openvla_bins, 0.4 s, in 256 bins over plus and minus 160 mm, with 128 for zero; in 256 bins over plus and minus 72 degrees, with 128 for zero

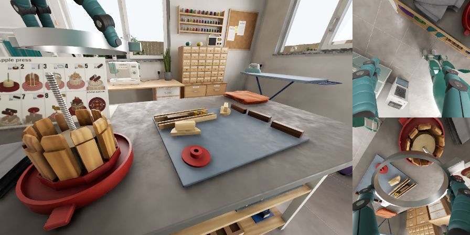R -167 -129 199, 11 75 66, -92 -16 35, 126, tips 0 -81 142, 12 79 143, -12 81 142. L -402 3 -256, 0 90 43, 74 -29 61, 126, tips 0 75 145, 12 -74 147, -12 -74 147. Base. Head -42 26. Camera 1071, 0 -90 -44

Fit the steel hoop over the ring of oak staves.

83 144 121 129 124 127 255 128 128 128 128 128 128 128 128 128 128 128 128 128 128 128 255 128 128 128 128 128 128 128 128 128 128 128 128 128 128
